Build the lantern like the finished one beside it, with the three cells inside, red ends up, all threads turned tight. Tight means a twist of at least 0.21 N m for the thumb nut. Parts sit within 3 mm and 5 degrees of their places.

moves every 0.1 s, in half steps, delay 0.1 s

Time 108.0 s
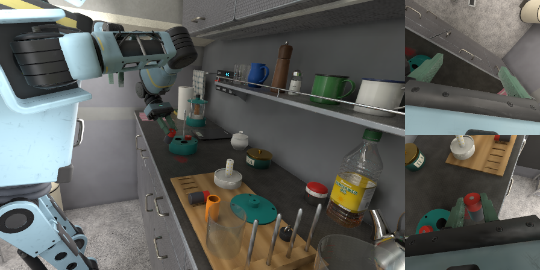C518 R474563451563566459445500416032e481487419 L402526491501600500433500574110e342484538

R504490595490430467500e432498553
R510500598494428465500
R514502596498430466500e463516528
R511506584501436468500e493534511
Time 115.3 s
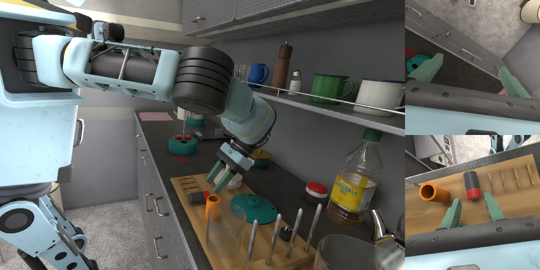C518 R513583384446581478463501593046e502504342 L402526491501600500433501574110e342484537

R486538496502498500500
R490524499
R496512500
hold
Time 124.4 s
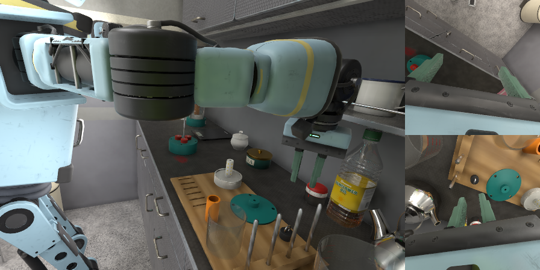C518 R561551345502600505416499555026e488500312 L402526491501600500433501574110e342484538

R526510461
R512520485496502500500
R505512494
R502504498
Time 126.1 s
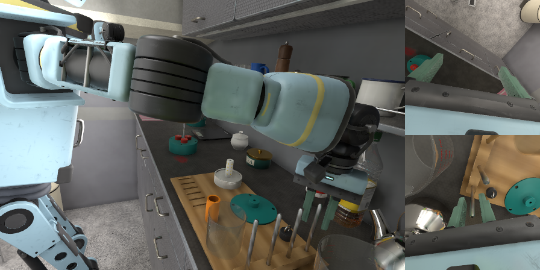C518 R565569338500600501420499559026e492502318 L402526491501600500433501574110e342484538

R500500500500498500474
hold
R500500500500500500500
hold
hold
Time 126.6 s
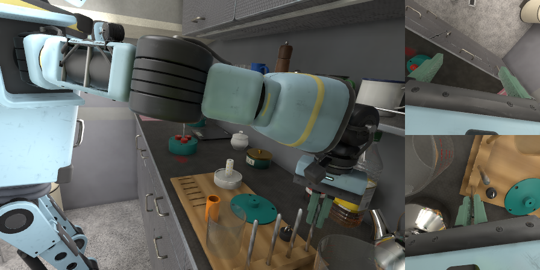C518 R565569338500600501419499559007e492502318 L402526491501600500433500574110e342484538

hold
R500474500
R500448502
R493426513
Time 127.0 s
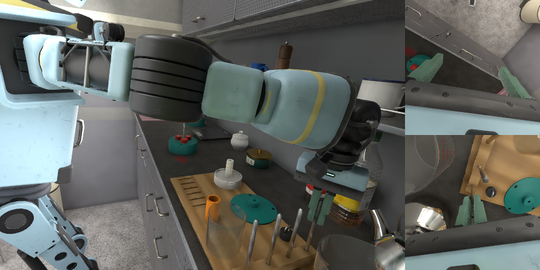C518 R565565338500600501419499559007e492502318 L403526491501600500433500574110e342484538

R485416531
R476406550
R467406565
R459418582e503478506
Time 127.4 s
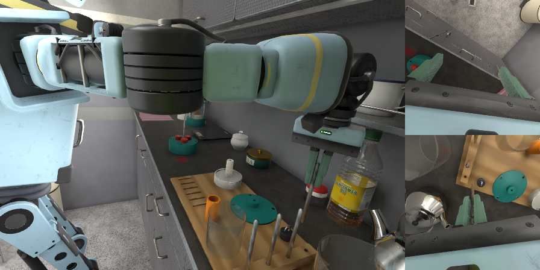C518 R561547345500600501419500559007e490499316 L402526491501600500433500574110e342484538

R452436593e505478511
R449458603
R446478609
R444490613
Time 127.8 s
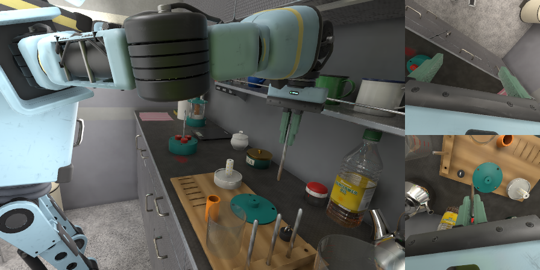C518 R551535366500600500419500559007e491495318 L402526491501600500433500574110e342484537

R442496612
R444500611
R444500613e523484551
R444500613e524482559
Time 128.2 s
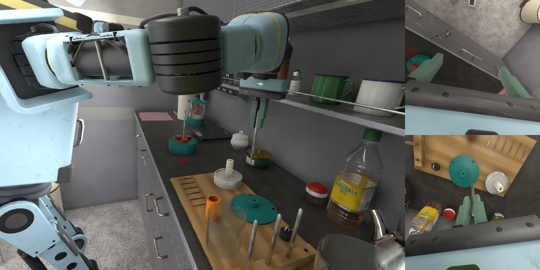C518 R539534390500600500419500559007e496493326 L402526491501600500433500574110e342484538

R444500613e523484567
R442502610e522486575
R444500611e519486581
R444502613e517488588
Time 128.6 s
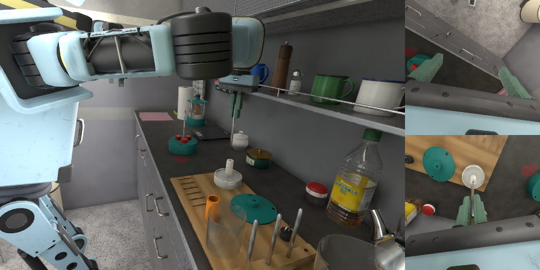C518 R527534414500600500419500559007e501490340 L402526491501600500433500574110e342484537

R444500611e512488592
R444498611e507488599
R444502611500500502500e501490603
R444498611e493490604
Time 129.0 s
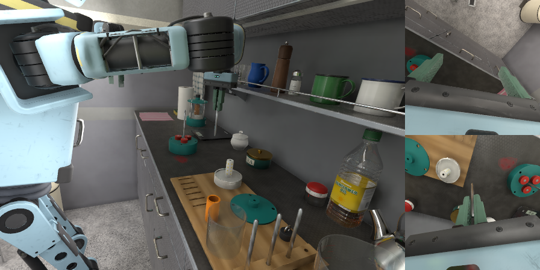C518 R515534438500600499419500559007e503487360 L402526491501600500433500574110e342484538

R444500611500500500500e484492607
R444502611e478494608
R444504611e470496607
R444510611e462502609
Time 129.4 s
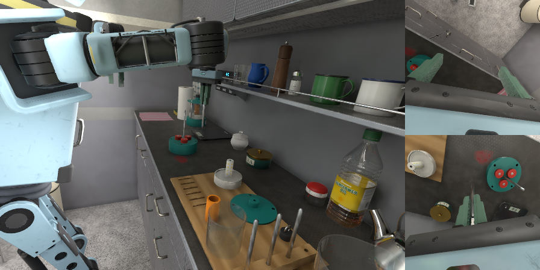C518 R503534462499600499419500559007e500485383 L402526491501600500433500574110e342484537

R444516611e454508606
R445538603e451522601
R449556595e445530595
R459564582e447536581
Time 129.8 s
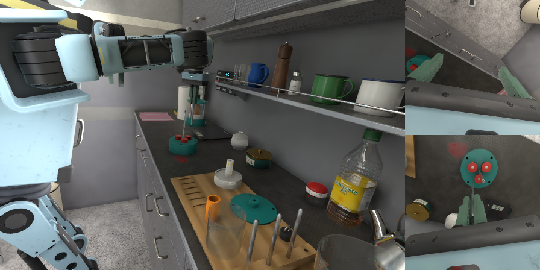C518 R491540485499600498419500559007e491487406 L402526491501600500432500574110e342484538

R467568567e453540565
R480564540e469536541
R492544517
R500522504
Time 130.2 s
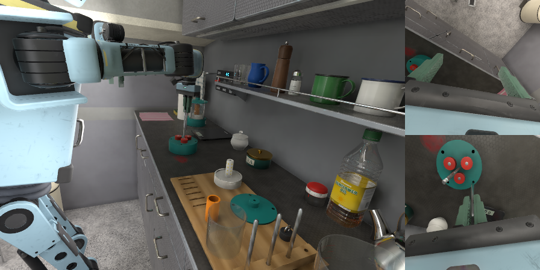C518 R484553497499600499419500559007e481495421 L402526491501600500433500574110e342484538

hold
R500502500
hold
hold
hold
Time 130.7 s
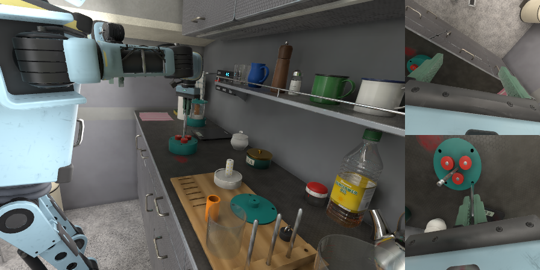C518 R484555497499600499419500559007e480497421 L402526491501600500433501574110e342484537

R502506500
R502512500
R502518500
R502520500
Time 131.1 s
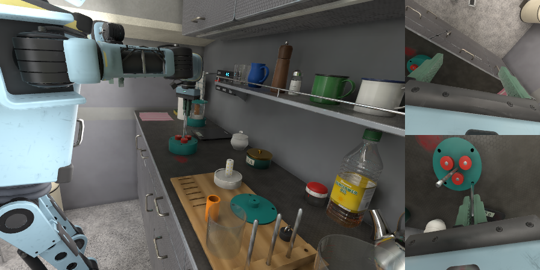C518 R484557497499600499419500559007e480498421 L402526491501600500433501574110e342484538

R500526498
R500528498
R502526500
R502518500
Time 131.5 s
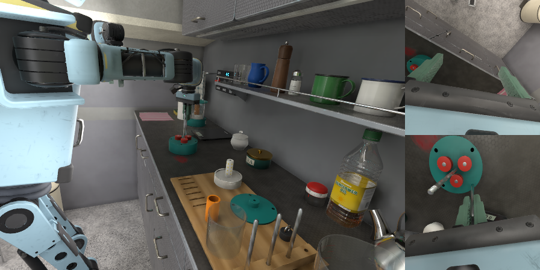C518 R484562497499600499419500559007e480500421 L402526491501600500433501574110e342484538

R500512500
R500506500
R500504500
hold
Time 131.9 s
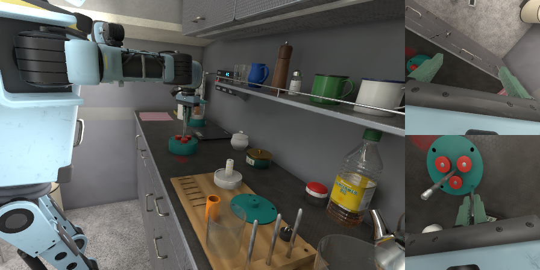C518 R484564497499600499419500559007e480502421 L402526491501600500433501574110e342484538

hold
R502502500500500500517
hold
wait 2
R498486500
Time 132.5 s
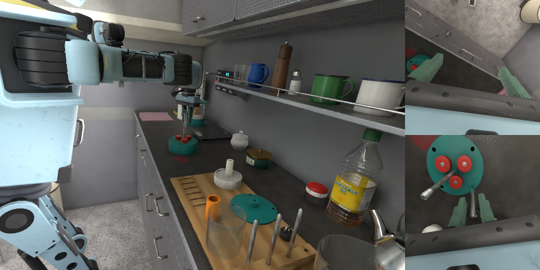C518 R485565497499600499419500559024e480502421 L402526491501600500433500574110e342484538

R498464500
R500436500
R502414500500500500503e498450500
R506410483
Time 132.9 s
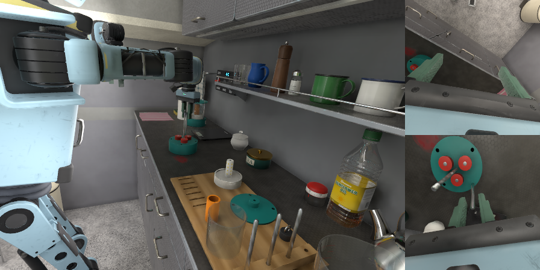C518 R485557497499600499419500559024e480499421 L402526491501600500433501574110e342484538

R514422449
R523450416
R532476393e570478397
R533494383
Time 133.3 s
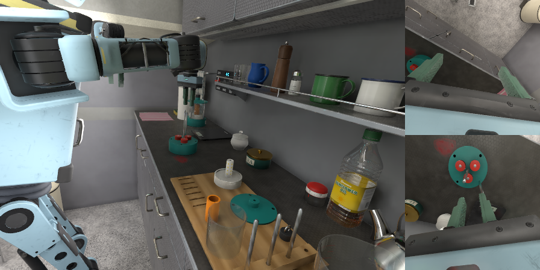C518 R487541487500600499419500559027e488489411 L402526491501600500433501574110e342484538

R529498378
R529500378
R529502378e535500379
R531504379e525500380
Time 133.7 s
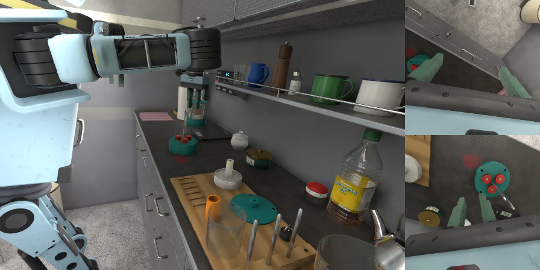C518 R494540462500600500419500559027e500488386 L402526491501600500433501574110e342484538

R531504379e515506379
R531504379500500500500e505510378
R531506381e495512379
R531510381e487516382
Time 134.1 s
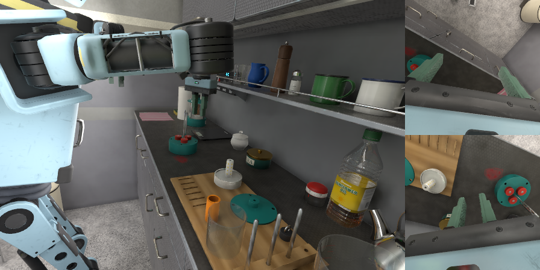C518 R500541436500600500419500559027e504489360 L402526491501600500433501574110e342484538

R531508381e479518383
R529510380e470520386
R531508381e462520389
R531506381500500500500
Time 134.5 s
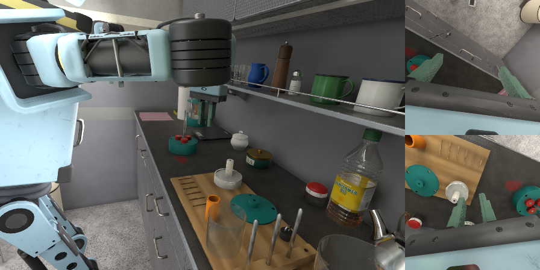C518 R507543411500600500419500559027e499493334 L402527491501600500433501574110e342484538

R531508383
R531506383
R531508383
R531508381
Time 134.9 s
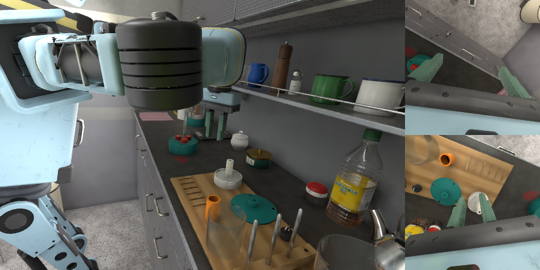C518 R513544385500600501419499559027e488498313 L402526491501600500433501574110e342484538

R533508381
R533508381
R531508381e443522452
R531508381
